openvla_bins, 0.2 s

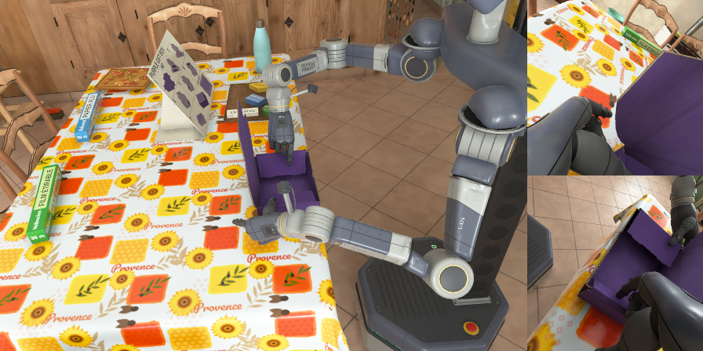R 74 -76 1314, 6 61 79, 6 79 -61, 51, tips 15 3 125, 15 93 125, 6 44 74, -10 40 66, -21 40 59. L -23 98 1125, -17 -24 96, 89 -45 5, 71, tips 22 11 123, 15 -106 124, 6 -44 75, -10 -40 67, -21 -39 60. Base. Camera 1593, -8 -78 -62

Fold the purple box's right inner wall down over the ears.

128 126 130 128 128 128 126 128 128 128 128 127 128 128 128 128 128 128 128 128 128 128 128 128 128 128 128 128 180 128 128 128 128 128 128 128 128 128 128 128 128 128 128 128 128 128 128
